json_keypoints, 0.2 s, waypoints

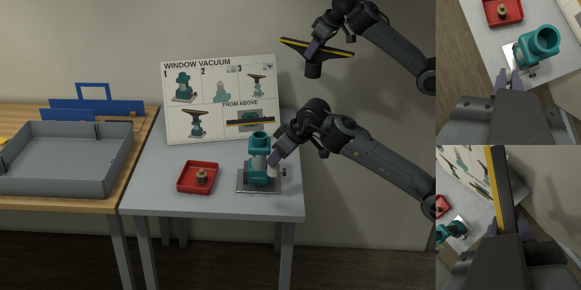R 647 -133 313, 45 0 -89, 0 -100 0, 38. L 535 278 152, 51 2 -86, 3 -100 0, 14. Camera 16 1157 878, 53 -64 -55, -79 -62 -3
{"right": {"points": [592.6, -132.9, 420.0, 647.2, -103.9, 313.1, 647.0, -161.7, 313.0]}, "left": {"points": [473.5, 275.8, 254.9, 535.8, 261.5, 152.0, 534.6, 295.1, 152.1]}}

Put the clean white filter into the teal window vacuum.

{"right": {"points": [592.6, -133.0, 420.0, 647.1, -109.1, 313.1, 647.0, -156.8, 313.1]}, "left": {"points": [499.6, 256.1, 344.7, 562.3, 250.3, 242.0, 560.8, 271.6, 242.1]}}
